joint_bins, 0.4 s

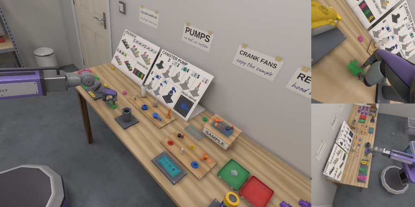R joints 29 83 69 -5 -44 -12, 620 -331 19, -7 -20 -98, 94 -33 0, 0, tips 15 37 121, 15 65 122, 7 32 78, -8 29 70, -17 30 62. Torso joints 589. Base. Camera -7 -951 745, 69 35 -63, 52 -85 10

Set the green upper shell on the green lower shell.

127 140 125 136 116 115 0 128 128 128 128 128 128 128 128 126 128 128 126 128 128 128 128 128 128 128
